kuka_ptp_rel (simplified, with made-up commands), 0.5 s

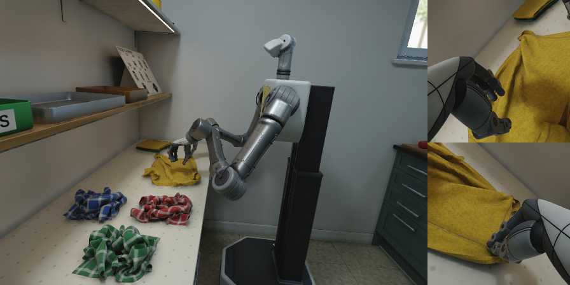R joints 7 30 -33 127 6 -80 36, 525 -195 835, 7 1 -100, 98 17 7, 0, tips 18 50 134, 27 55 136, 4 51 136, -12 52 132. L joints 26 31 -50 129 11 -85 47, 528 67 892, 8 -4 -100, -92 38 -9, 39, tips 14 -23 134, 25 -78 135, 6 -78 136, -12 -79 131. Torso joints 750. Base. Camera 275 1207 1313, 7 -96 -26, -99 -9 7

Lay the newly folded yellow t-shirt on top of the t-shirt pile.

R: PTP_REL {A1 0.05, A2 -0.01, A3 0.01, A4 -0.11, A5 0.05, A6 0.03, A7 -0.01}
L: PTP_REL {A1 -6.93, A2 -2.71, A3 -3.61, A4 4.78, A5 -12.74, A6 -9.35, A7 7.86}
L: GRIP(38.9)
